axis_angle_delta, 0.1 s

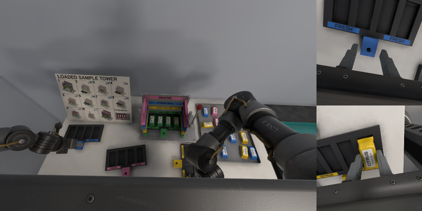R 181 -176 47, 0 0 -100, -100 3 0, 31. L 341 461 49, 26 0 -97, 2 -100 1, 50. Base. Head 1 56. Camera 122 1 771, 56 1 -83, 2 -100 0

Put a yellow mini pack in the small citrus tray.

right position: 0.0 0.0 -0.5; rotation: -0.46 -0.23 -0.86 0.1; gripper: 2.6
left position: 0.0 0.0 0.0
base: 0.0 0.0 0.0
